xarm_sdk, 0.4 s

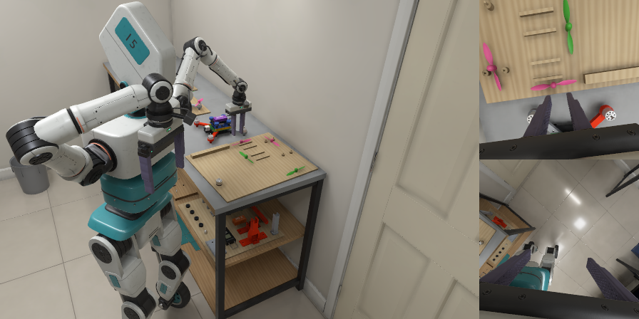R 318 -194 403, 0 0 -100, 0 -100 0, 128. L 97 681 67, -2 0 -100, -51 -86 1, 35. Base. Camera 881 -875 1020, -37 75 -54, 89 46 3
right.set_servo_cartesian([318.1, -193.5, 403.1, -180.0, -0.1, 0.0])
right.set_gripper_position(850)
left.set_servo_cartesian([97.2, 680.9, 66.9, 179.7, 0.9, -30.3])
left.set_gripper_position(235)
base.move(0.0, 0.0, 0.0)

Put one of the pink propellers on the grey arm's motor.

right.set_servo_cartesian([317.9, -193.6, 403.1, -180.0, 0.0, 0.0])
left.set_servo_cartesian([122.7, 677.9, 58.4, 180.0, -0.1, -28.4])
base.move(0.1, -0.1, 0.0)
